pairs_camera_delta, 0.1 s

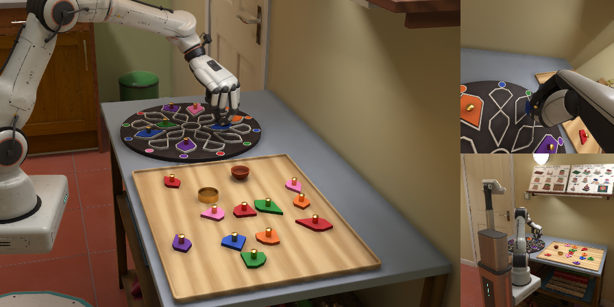R -26 -108 1843, -1 90 44, 82 26 -51, 3, tips 22 53 176, 34 80 178, 8 76 177, -14 61 80, -31 59 73. Base. Camera 789, 2 -90 -43

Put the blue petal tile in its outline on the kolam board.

position x=-6 y=-12 z=+29 rotation rx=-0.4 ry=+12.8 rz=+6.8 grip=-3 thumb thumb_x=-1 thumb_y=+7 thumb_z=-2 index index_x=-1 index_y=-3 index_z=-1 middle middle_x=+0 middle_y=-4 middle_z=-2 ring ring_x=+0 ring_y=+0 ring_z=+0 little little_x=+1 little_y=-1 little_z=+0 | base forward=+0 left=+0 turn_left=+0.0
